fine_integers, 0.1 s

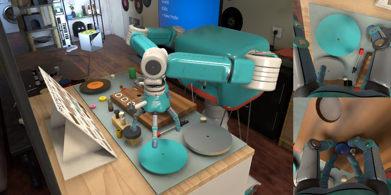R 433 89 61, 0 0 -100, -100 5 0, 37, tips 0 -25 123, 25 0 123, 0 25 123, -25 0 123. L 574 288 138, 2 0 -100, 82 -57 2, 120, tips 0 66 124, 94 0 111, 0 -67 124, -94 0 111. Base. Camera 883 797 584, -42 -76 -49, -86 51 -6
43281,8923,6074,21595,-22783,-64,3668,0,-2500,12278,2478,0,12288,0,2508,12306,-2467,0,12263,57365,28756,13830,27714,14581,286,11951,0,6637,12359,9369,0,11082,0,-6654,12377,-9352,0,11096,0,0,0

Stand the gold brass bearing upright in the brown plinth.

43265,7835,8900,21571,-22811,-77,3762,0,-2513,12277,2486,0,12302,0,2551,12302,-2483,0,12259,57577,27877,13716,27991,13653,552,10185,0,5719,12348,9614,0,10842,0,-5621,12368,-9603,0,10851,1,0,0
